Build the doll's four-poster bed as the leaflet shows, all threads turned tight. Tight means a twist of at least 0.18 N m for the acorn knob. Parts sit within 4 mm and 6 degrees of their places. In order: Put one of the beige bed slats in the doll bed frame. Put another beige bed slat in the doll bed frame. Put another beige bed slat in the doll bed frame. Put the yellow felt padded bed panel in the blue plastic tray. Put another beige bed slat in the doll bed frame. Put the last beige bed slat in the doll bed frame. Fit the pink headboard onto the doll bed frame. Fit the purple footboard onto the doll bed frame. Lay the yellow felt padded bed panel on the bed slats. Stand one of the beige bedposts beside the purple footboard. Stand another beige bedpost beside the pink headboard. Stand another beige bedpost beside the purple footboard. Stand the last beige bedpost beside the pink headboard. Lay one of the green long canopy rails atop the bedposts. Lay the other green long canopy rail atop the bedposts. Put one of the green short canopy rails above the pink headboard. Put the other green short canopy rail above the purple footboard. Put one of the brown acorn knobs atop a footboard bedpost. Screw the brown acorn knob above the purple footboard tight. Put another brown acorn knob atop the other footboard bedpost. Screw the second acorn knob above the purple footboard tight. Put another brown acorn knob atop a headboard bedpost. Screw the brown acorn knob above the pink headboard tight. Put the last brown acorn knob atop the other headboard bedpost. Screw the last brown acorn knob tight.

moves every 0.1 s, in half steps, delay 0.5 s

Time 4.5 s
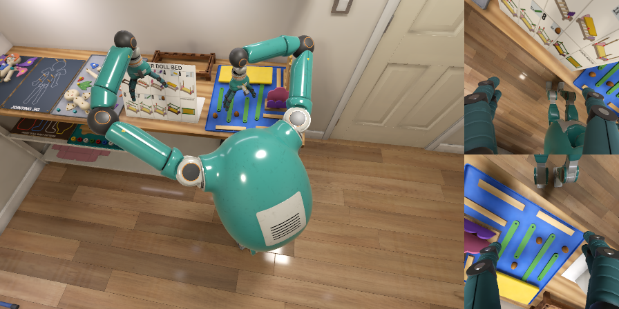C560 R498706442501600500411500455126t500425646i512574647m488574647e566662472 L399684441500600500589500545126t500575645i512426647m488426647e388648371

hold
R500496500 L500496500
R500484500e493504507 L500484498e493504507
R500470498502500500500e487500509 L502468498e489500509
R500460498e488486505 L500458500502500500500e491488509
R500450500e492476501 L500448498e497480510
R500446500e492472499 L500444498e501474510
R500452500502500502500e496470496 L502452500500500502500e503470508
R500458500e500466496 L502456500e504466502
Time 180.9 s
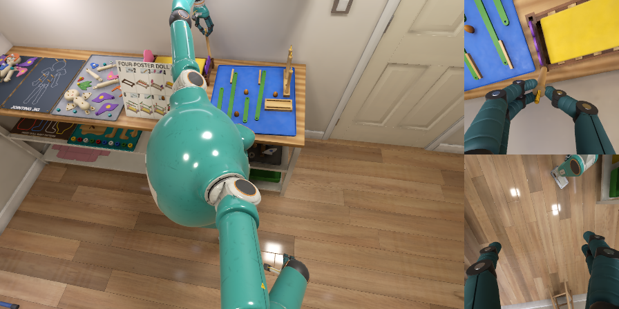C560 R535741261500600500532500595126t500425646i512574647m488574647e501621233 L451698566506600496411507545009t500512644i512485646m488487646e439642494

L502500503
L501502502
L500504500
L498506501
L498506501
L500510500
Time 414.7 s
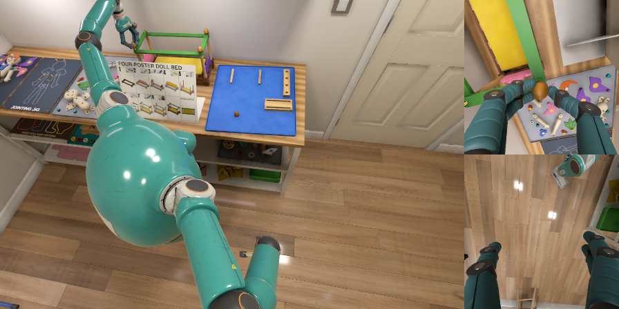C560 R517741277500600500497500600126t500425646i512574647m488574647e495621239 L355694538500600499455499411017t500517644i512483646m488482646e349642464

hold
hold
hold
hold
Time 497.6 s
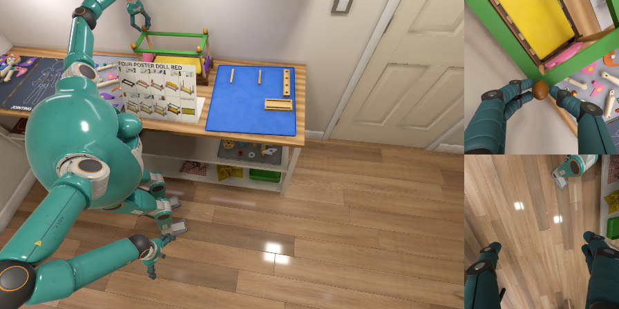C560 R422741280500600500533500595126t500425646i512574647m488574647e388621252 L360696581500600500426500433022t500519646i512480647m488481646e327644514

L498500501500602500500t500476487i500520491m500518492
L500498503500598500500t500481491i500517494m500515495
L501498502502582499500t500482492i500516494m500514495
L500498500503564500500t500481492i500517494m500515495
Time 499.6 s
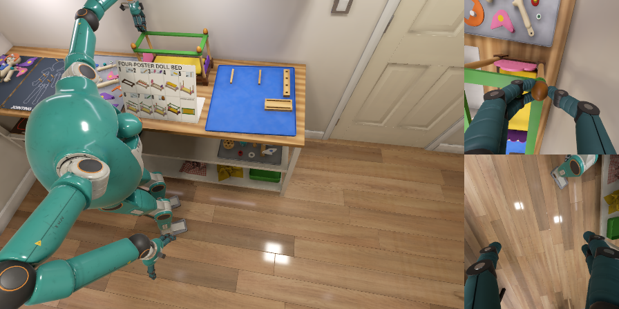C560 R422741280500600500533500595126t500425646i512574647m488574647e388621252 L360696582501600500516500599016t500516645i512483646m488484646e329645515

L500498500502556499500i500516494m500514494
L501498502500554500500
L501498502500554500500
L500498500502552499500
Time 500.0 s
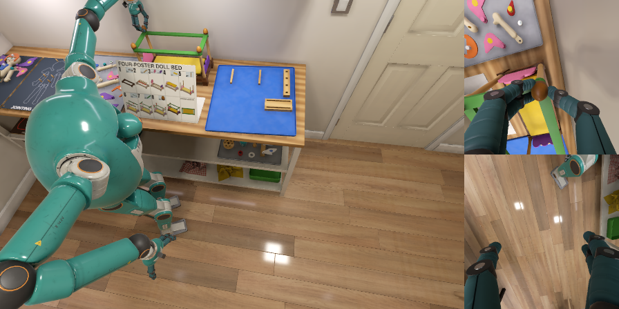C560 R422741280500600500533500595126t500425646i512574647m488574647e388621252 L361696582500600500555500584015t500516645i512483646m488484646e329646515

L500498500502534499500
hold
hold
L498498501500498500500t500486494i500512496m500510497
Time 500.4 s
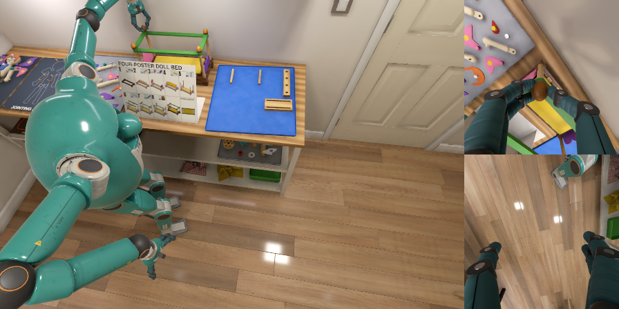C560 R422741280500600500533500595126t500425646i512574647m488574647e388621252 L361696582500600499583501555015t500516645i512483646m488484646e330646515

L498498501500494500500t500495498i500504499m500503499
L497498502500484500500t500501500i500499500m500499500
L497498502500470500500t500502500i500498500m500498500
L497498502500442500500t500503500i500496500m500497500
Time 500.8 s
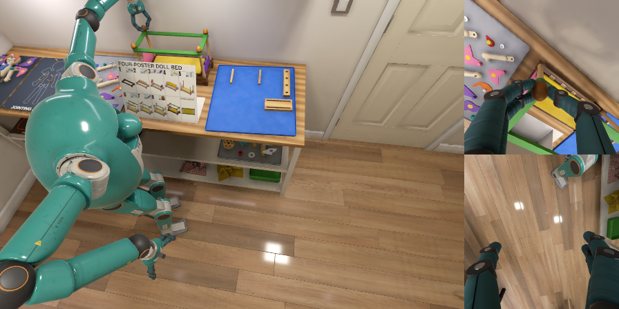C560 R422741280500600500533500595126t500425646i512574647m488574647e388621252 L361696582500600500590500543015t500516645i512483646m488484646e329646515

L497500502500418500500t500503500i500495500m500496500
L498500501500406500500t500505500m500495500
L500500500500402500500m500495500
L499500498498402501500m500498500
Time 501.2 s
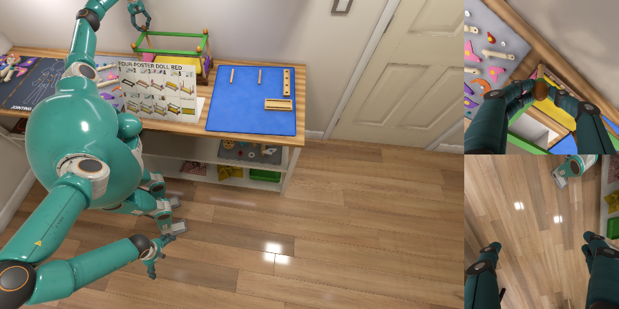C560 R422741280500600500533500594126t500425646i512574647m488574647e388621252 L360696582500600500581500558020t500519646i512482646m488482646e330646515

L499500498497402500500
L499500498499402498500m500501500
L497500500500410500500
L499500498498444501500
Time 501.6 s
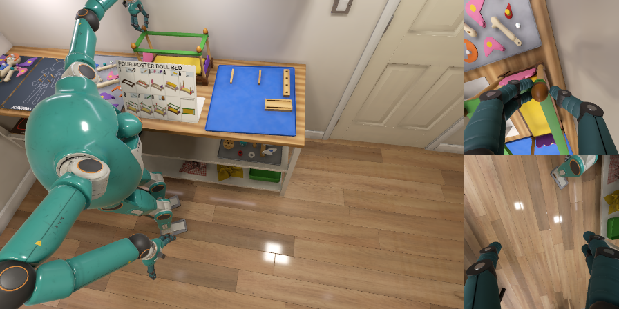C560 R422741280500600500533500595126t500425646i512574647m488574647e388621252 L360696583500600500533500594029t500523646i512477647m488477646e329646515

L500500500498480501500
hold
hold
L501502502t500496500i500504500m500503500
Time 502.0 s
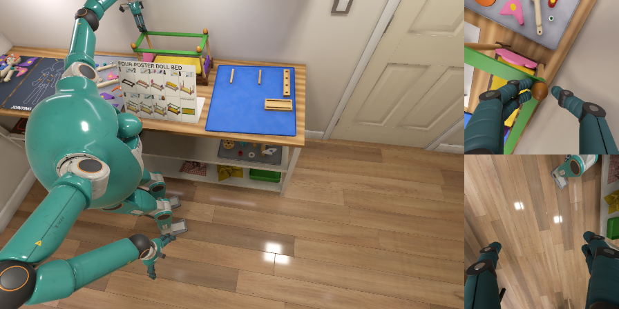C560 R422741280500600500533500595126t500425646i512574647m488574647e388621252 L360696583500600500463500593030t500524646i512477647m488477646e329645515

Lt500495500i500505500m500504500
Lt500495500m500504500
Lt500495500i500505500m500504500
Lt500495500i500500499m500504500
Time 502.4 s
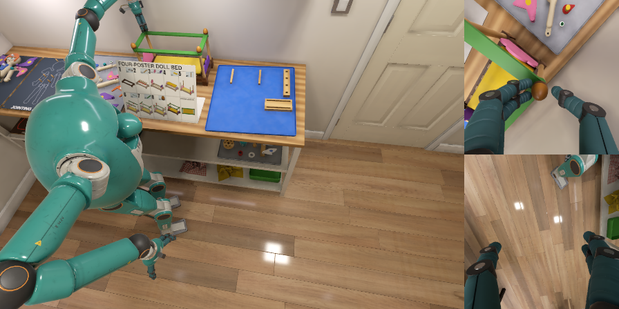C560 R422741280500600500533500595126t500425646i512574647m488574647e388621252 L360696583500600499455500589030t500524646i512477647m488477646e329646515

Lt500495500i500499500m500504500
Lt500494498i500506498m500504499
Lt500484492i500515495m500512495
Lt500479489i500521493m500517493
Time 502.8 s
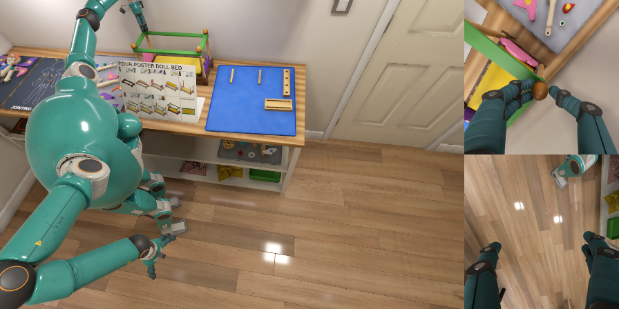C560 R422741280500600500533500595126t500425646i512574647m488574647e388621252 L360696583500600499455501589021t500519646i512481647m488481646e330646515

L500500500502508499500i500519493
L500498500502516499500t500480490i500519493m500516494
L500498500500518500500t500479489i500520492m500517493
L501498502500518500500t500476487i500522491m500519492
L500498500500520500500t500473485i500524490m500522491
L500498500500522500500t500472484i500526489m500523490
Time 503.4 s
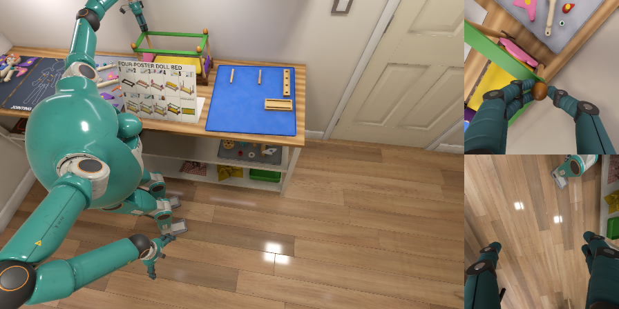C560 R422741280500600500533500595126t500425646i512574647m488574647e388621252 L360696583500600499456501590015t500515645i512482646m488483646e329646515

L500498500500518500500
L500498500501512502500i500525489
L500498500503510500500
L500498500502510499500
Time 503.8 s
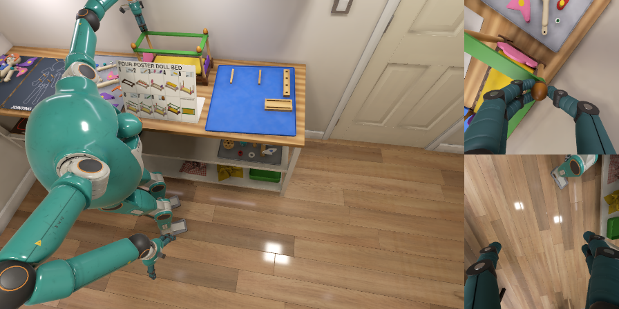C560 R422741280500600500533500595126t500425646i512574647m488574647e388621252 L360696583500600500468501595015t500515645i512482646m488483646e330646515

L500498500500510500500
L500498500500510500500
L500498500500512500500
L500500500500498500500
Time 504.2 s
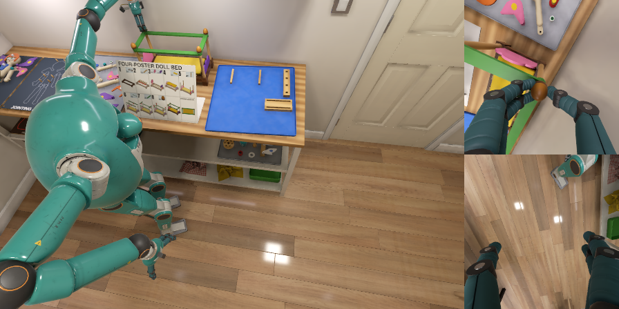C560 R422741280500600500533500595126t500425646i512574647m488574647e388621252 L360696583500600499479500598014t500515645i512483646m488484646e330646515

hold
hold
hold
hold
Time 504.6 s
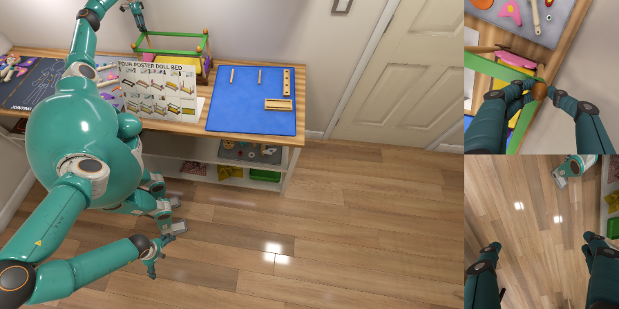C560 R422741280500600500533500595126t500425646i512574647m488574647e388621252 L360696583500600499485501599014t500515645i512483646m488484646e330646515

L500498500t500480490i500518493m500516494
Lt500494498i500505499m500505499
L500496500t500501500i500499500m500499500
L500490500t500502500i500498500m500498500
L500466497t500503500i500497500m500497500
L504440492500498500500t500504499i500496499m500496499
L512442476500490500500t500514500i500488500m500487500
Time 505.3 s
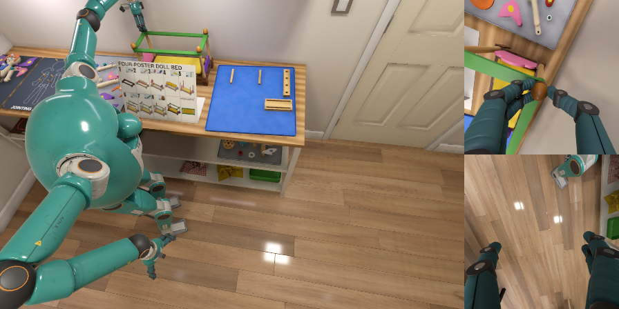C560 R422741280500600500533500595126t500425646i512574647m488574647e388621252 L360696583500600499483501599015t500515645i512482646m488483646e330646515

L523458457500482500500t500520500i500483500m500482500
L535474430500472500500
L545484405498462501500
L554492386498454501500t500504500
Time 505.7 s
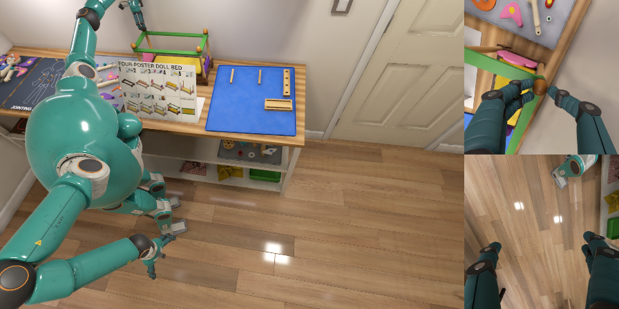C560 R422741280500600500533500594126t500425646i512574647m488574647e388621252 L361688581501600499482501598024t500520645i512478646m488479646e331644515

L559494379497450500500
L560494381497450500500
L560494381499452498500
L560494384499452498500
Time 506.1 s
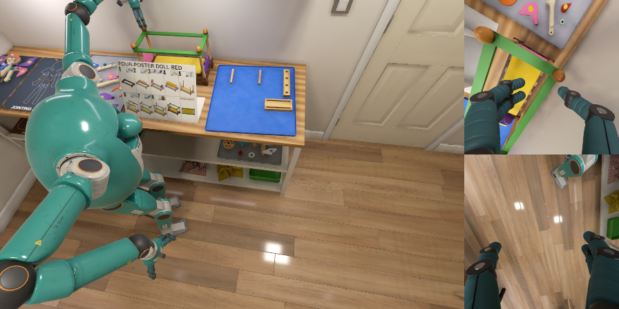C560 R422741280500600500533500595126t500425646i512574647m488574647e388621252 L368683568500600500463499593057t500537645i512464647m488464646e321633510

L558492385499452498500e505510506
L549494407499460498500
L538494431499470498500
L521496461499482498500
